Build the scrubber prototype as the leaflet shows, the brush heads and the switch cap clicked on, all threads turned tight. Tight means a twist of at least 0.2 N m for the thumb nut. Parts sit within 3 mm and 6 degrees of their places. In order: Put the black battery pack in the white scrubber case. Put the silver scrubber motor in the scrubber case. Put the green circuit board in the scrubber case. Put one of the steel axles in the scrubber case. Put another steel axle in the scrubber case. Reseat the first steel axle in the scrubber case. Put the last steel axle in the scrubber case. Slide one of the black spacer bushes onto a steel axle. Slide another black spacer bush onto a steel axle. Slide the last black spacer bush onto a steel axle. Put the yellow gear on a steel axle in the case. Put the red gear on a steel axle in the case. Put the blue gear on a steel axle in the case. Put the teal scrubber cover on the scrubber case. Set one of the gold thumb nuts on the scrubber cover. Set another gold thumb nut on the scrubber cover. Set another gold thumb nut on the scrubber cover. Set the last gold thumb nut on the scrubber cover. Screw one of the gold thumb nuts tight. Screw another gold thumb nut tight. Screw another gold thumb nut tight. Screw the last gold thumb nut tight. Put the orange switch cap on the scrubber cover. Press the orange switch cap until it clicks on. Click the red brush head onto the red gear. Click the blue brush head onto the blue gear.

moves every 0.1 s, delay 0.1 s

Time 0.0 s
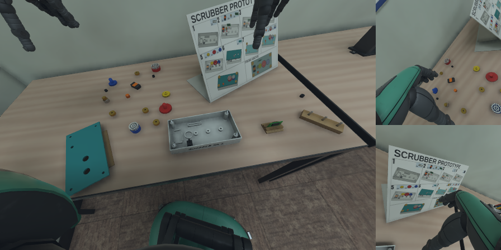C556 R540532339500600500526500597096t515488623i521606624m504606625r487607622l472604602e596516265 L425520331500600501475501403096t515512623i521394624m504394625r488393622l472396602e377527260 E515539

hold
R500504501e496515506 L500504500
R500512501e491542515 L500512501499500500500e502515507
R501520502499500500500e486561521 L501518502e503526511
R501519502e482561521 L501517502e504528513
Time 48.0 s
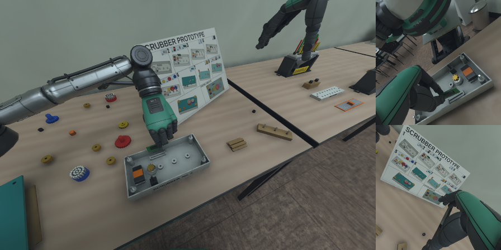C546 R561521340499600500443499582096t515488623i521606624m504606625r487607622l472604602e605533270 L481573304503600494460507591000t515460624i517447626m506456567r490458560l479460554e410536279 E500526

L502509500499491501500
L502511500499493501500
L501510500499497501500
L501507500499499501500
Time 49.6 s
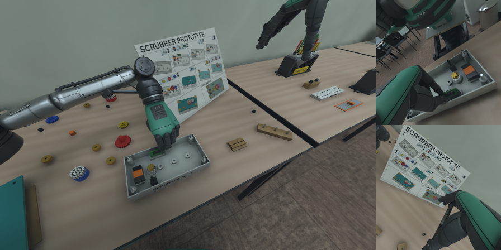C546 R561521340499600500443499582096t515488623i521606624m504606625r487607622l472604602e605533270 L481579304500600490451508587000t515460624i517447626m506456568r490458560l479460554e410539279 E500526

hold
L500502499
L500502500
L500502500e500497500
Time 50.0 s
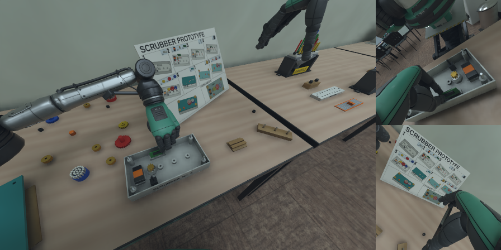C546 R561521340499600500443499582096t515488623i521606624m504606625r487607622l472604602e605533270 L482580304500600490451508587000t515460624i517447626m506456568r490458560l479460554e411540279 E500526

L500501500
hold
hold
hold
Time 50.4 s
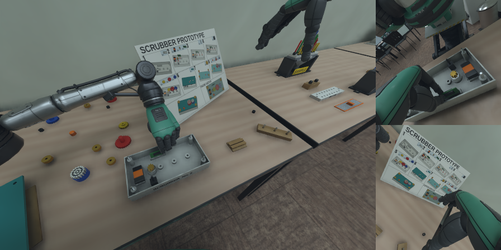C546 R561522341499600500443499582096t515488623i521606624m504606625r487607622l472604602e605533270 L482581305499600490451508587000t515460624i517447626m506456568r490458560l479460554e411539279 E500526

hold
Ri499500500m500493500r500499500
Ri497500500m500467494r500480501l501492504
Ri495500500m501445473r501448487l503463506
Rm502451457r502438457l507439486
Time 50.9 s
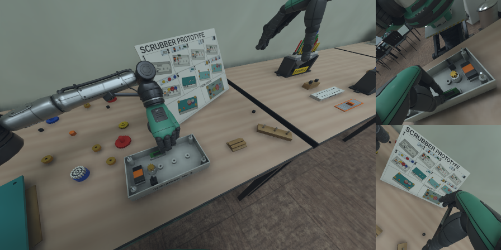C546 R561522341499600500443499582096t515488623i520606624m504593625r487600622l472602603e605533270 L482581305500600490451508587000t515460624i517447626m506456568r490458560l479460554e411539279 E500526

Ri497500500m502474462r502461448l506448460
Rr502488463l504476456
Rm500498493r501499488l500497472
Rm500500495r500500498l500500492
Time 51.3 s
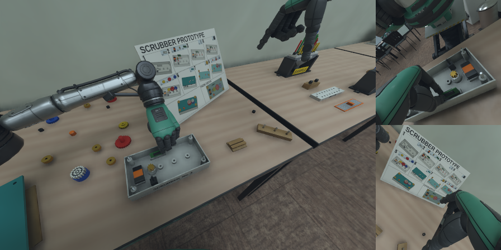C546 R561522341499600500443499582072t515488623i515605624m506544580r490540571l479538571e605533270 L482581305500600490451508587000t515460624i517447626m506456568r490458560l479460554e411539279 E500526

Rm500500496r500500497l500501496
Rl500500498e505493496
Re510486492
R500499499e510485491
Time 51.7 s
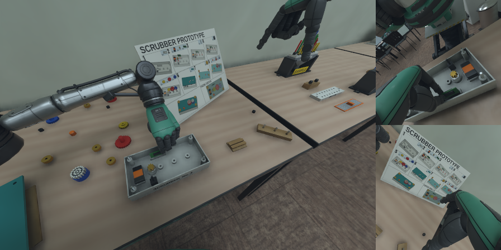C546 R561522341500600500443499582072t515488623i515605624m506543575r490540567l478539560e606532269 L482581305500600490451508587000t515460624i517447626m506456568r490458560l479460554e411539279 E500526

R500500499500500500500e509486491
Re507488493
hold
hold
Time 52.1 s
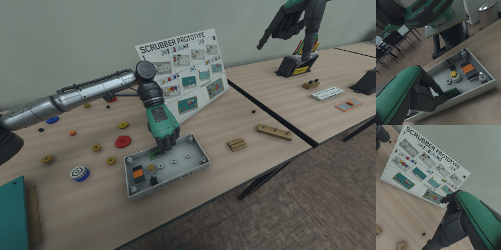C546 R561521341500600500443500582072t515488623i515605624m506543575r490540566l478539560e610526266 L482581305500600490451508587000t515460624i517447626m506456568r490458560l479460554e411539279 E500526

R500499500
R500499499500500500500
hold
R503505498500496500500t500505501i500490501 Lt500498499i500503499
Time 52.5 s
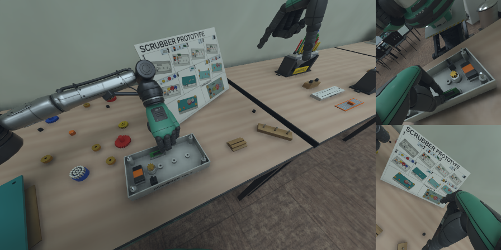C546 R561521340500600500443500582072t515488623i515605624m506543575r490540566l478539560e610526265 L482581304500600490451508587000t515460624i517447626m506456568r490458560l479460554e410539279 E500526

R509514495501490501500t500511501i500485501 Lt501500500i500501500
R516524492501483501500t500512501i500485501 Lt500501500i500499500
R521531489501476501500t500513500i500487500 Lt500502500i500499500
R523536487500473501500t500512500i500487500 Lt500502500i500498500
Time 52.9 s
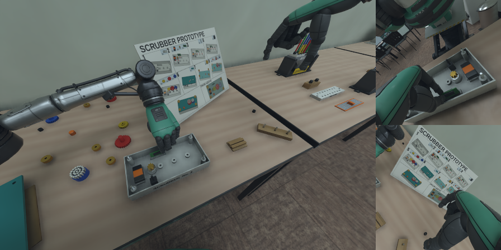C546 R566528338499600501429498570052t515500624i515589625m506543575r490540566l478539560e613529262 L482581304500600490451508587000t515461624i516446626m506456568r490458560l479460554e410539279 E500526

R524539486500472501500t500513500i500488500 Lt500503500i500497500
R525539487500471501500t500512500i500495500 L498491500500499500500t500505500i499496499
R525539487500471502500t500506500 L495477501500497500500t500505500
R525539487500470502500t500511499i501487498m500500498r500500499l501501499 L482473506500490500500t500502500m500500501r500500501l500500501
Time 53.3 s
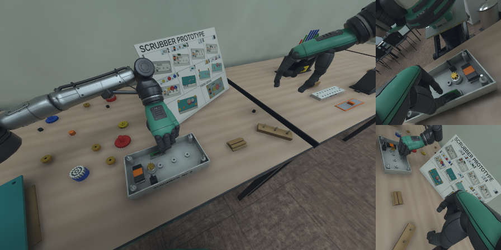C546 R576545333497600501407497536030t515515624i515576625m506543575r490540566l478539560e617537255 L481579304500600490450508586001t515465624i516443625m506456568r490458560l479460554e410539279 E500526

R525539486500470501500t500499500i500498500m500500499l501500500e501508497 L462481513500479500500m500501503r500500502l500501502e468490479
R524538487500472501500t500502500i500500501 L446491518500470500500t500499500m500501504l500501504e458493469
R522536488500474501500i499504501m500500501 L440497520500467500500m500501504r500500502e459496464
R519534490500477501500 L443499519499468500500m500500502r500500502e466497466
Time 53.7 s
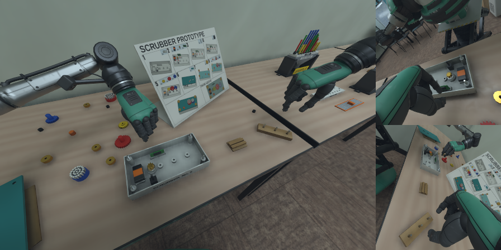C546 R587561327494600500400494496025t515518624i515573626m506543573r490540566l479539560e618541254 L464572310503600491425508566001t515466624i516441625m506457571r490459562l478461558e399535272 E500526

R516530492500481500500 L450500517499472500500m500500502r500500502l501500501
R511525495500487500500 L460500513500478501500r500500502
R505517497500493499500 L472500509501484501500
R502511498 L483499505501490500500r500501501
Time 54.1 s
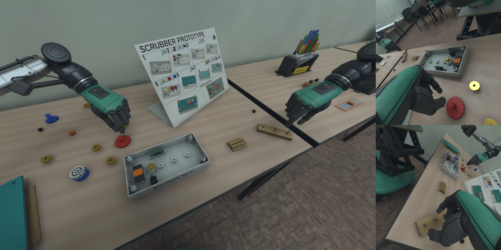C546 R592573324493600498404493472024t515519624i515574626m506543574r490540566l479539560e616544255 L445572317506599492406508533001t515465624i516441625m506457574r490459565l479461559e387534259 E500526

R501507499 L491499502500495500500r500501501
R500504500500500500500 L495500502
R500502500 L498500501500499500500
hold
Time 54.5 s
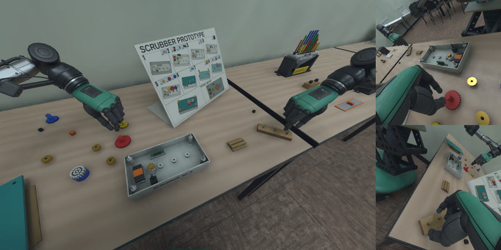C546 R592576324494600498405494471024t515519624i515574626m506543574r490540566l479539560e616545255 L441572319507599492404509527001t515465624i516441625m506457574r490460566l479461559e385534256 E500526

hold
hold
hold
R501506501t500503500i500496500 L500500500
R501511501t500505500i500494500
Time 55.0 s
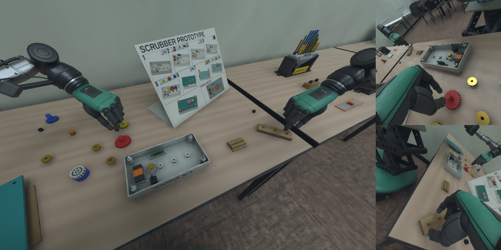C546 R593577324494600498405494471024t515520624i515574626m506543574r490540566l479539560e616545255 L441572318507599493404509526001t515465624i516441625m506457574r490460566l479461559e385534256 E500526

R501513500t500505500i500494500
R501511500t500504500i500494500
R500508500t500504500i500494500
Ri500494500
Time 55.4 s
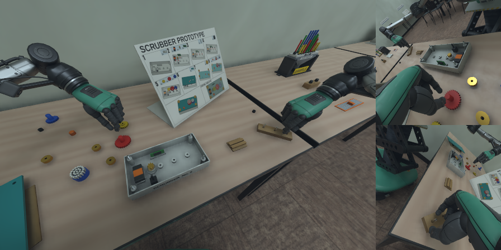C546 R593582324494600498405494471015t515525624i515566626m506543574r490540566l479539560e616547254 L441572318507599493404509526001t515465624i516441625m506457574r490460566l479461559e385534256 E500526

Rt500504500i501493500
R500500499t500504500i501493500
Rt500504500i501493500
Rt500504500i501493500
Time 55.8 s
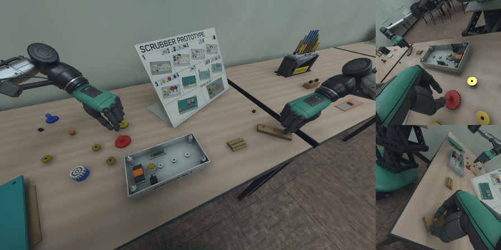C546 R593583324494600498405494471006t516530624i516558626m506543574r490540566l479539560e616547254 L441572318507599493404509526001t515465624i516441625m506457574r490460566l479461559e385534256 E500526

R500499500t500504500i501494499
Rt499504500
Rt499505500
Rt500503499i500496499m500500499
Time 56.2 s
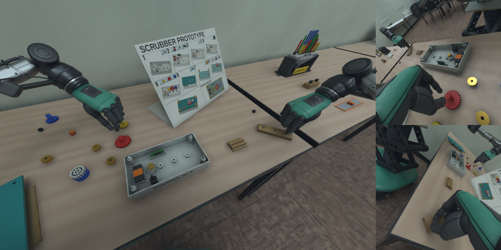C546 R593582324494600498405494471000t515534625i517552626m506543574r490540566l479539560e616547254 L441572318507599493404509526001t515465624i516441625m506457574r490460566l479461559e385534256 E500526

R500497500m500500498r500501498l500501498
R500484500t501502499i501494498m500500497
R500471500r500501498
R500468500i501497499l500500499
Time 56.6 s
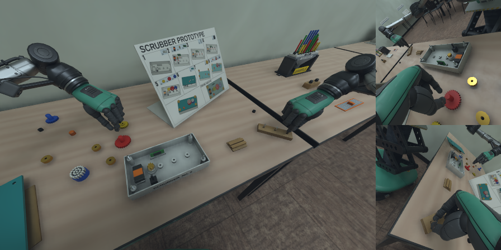C546 R593578324494600498405494471000t515534624i517551625m506543572r490541564l479540558e616546254 L441572318507599493404509526001t515465624i516441625m506457574r490460566l479461559e385534256 E500526

R500475499
R500484500
R500491500
R500496500
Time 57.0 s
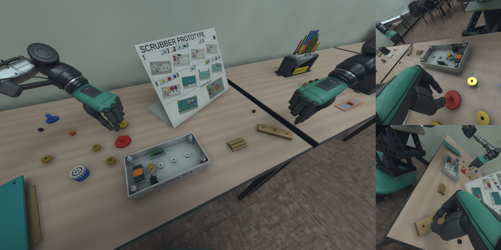C546 R593569324494600498405494471000t515534624i517551626m506543571r490541563l479540557e616543256 L441572319507599493404509526001t515465624i516441625m506457574r490460566l479461559e385534256 E500526

hold
R500499500
hold
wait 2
Re503492498
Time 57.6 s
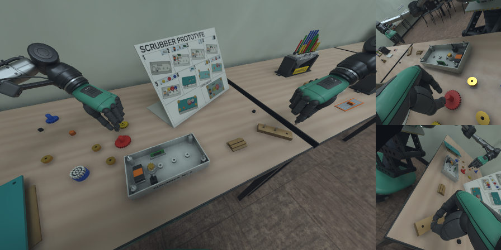C546 R593568324494600498405494471000t515534624i517551626m506543571r490541563l479540557e615543257 L441572318507599493404509526001t515465624i516441625m506457574r490460566l479461559e385534256 E500526

Re505487497
R500499499e505487496
Re504489497
hold
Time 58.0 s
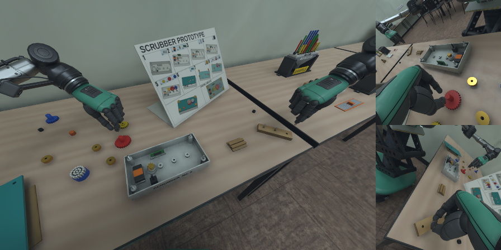C546 R593568324494600498405494471000t515534624i517551626m506543571r490541563l479540557e617539256 L441572319507599493404509526001t515465624i516441625m506457574r490460566l479461559e385534256 E500526

hold
hold
R486496496500496500500e500497501
R471493492500491500500e499497502
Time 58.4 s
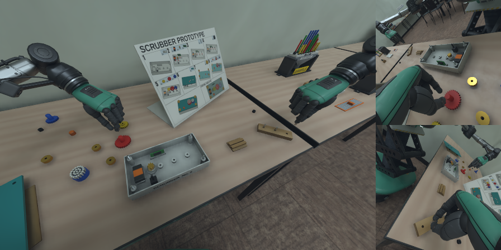C546 R593568324494600498405494470000t515534624i517551626m506543571r490541563l479540557e617538255 L441572318507599493404509526001t515465624i516441625m506457574r490460566l479461559e385534256 E500526

R454494488500485500500e496500505
R443498485500482501500
R437501483499480501500
R436501482499480500500
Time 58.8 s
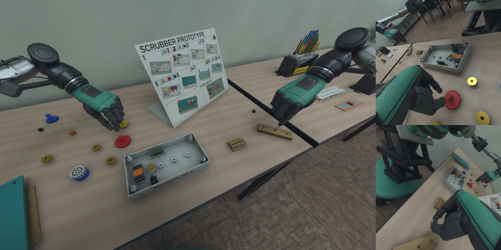C546 R572567319495600497414494450000t515534624i517551626m506543571r490541563l479540557e616537257 L441572318507599493404509526001t515465624i516441625m506457574r490460566l479461559e385534256 E500526

R437501482500480500500e480505522
R437500482500480501500e476504524
R437500483500480501500e471504527
R436501483500480501500e465505529
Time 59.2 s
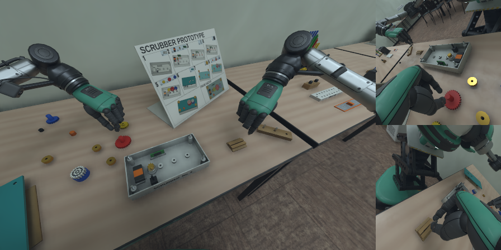C546 R545567312496600496432494427000t515534624i517551626m506543571r490541563l479540557e608540267 L441572319507599493404509526001t515465624i516441625m506457574r490460566l479461559e385534256 E500526

R436501483500480501500e462500529
R436500483500480501500e458493528
R437500482500480501500e453492526
R437500482500480501500e448486524
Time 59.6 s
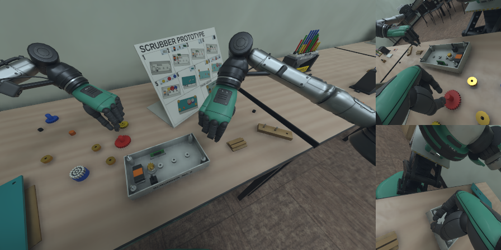C546 R518568304498600495457494410000t515534624i517551626m506543571r490541563l479540557e592540279 L441572318507599493404509526001t515465624i516441625m506457574r490460566l479461559e385534256 E500526

R437501483500480501500e443487520
R437501483500480501500e439485516
R441502484500481501500e440485510
R449504486500484500500e446485504
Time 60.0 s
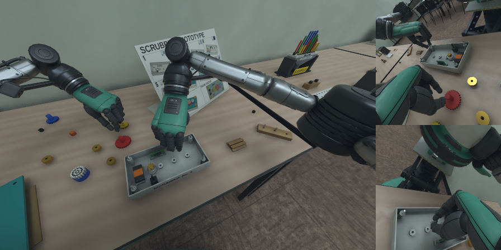C546 R492568297499600493485493401000t515534624i517551626m506543571r490541563l479540557e568535287 L441572319507599493404509526001t515465624i516441625m506457574r490460566l479461559e385534256 E500526

R467509490500490501500e464489501
R484513495501495501500e484497499
R496511499e495502500
R499508499
